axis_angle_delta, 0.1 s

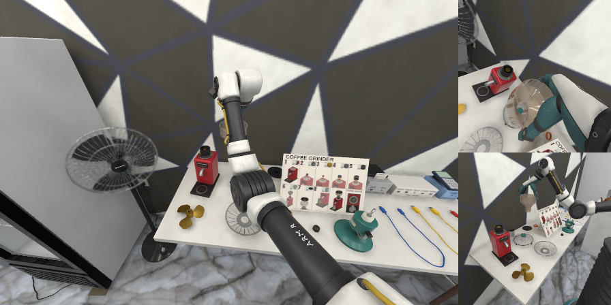R 651 -181 446, 0 -1 -100, 100 2 0, 96, tips 15 -16 120, 21 112 120, 4 110 124, -12 105 122, -28 101 104. Base. Camera 84 -24 725, 80 -20 -57, -24 -97 0

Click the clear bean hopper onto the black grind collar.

position: 1.8 4.0 1.9; rotation: 0.15 -0.02 0.99 3.5; thumb: -0.2 0.8 0.2; index: -0.1 -1.0 0.4; middle: 0.0 -1.0 0.2; ring: 0.0 -0.3 0.1; little: -0.1 0.3 -0.2
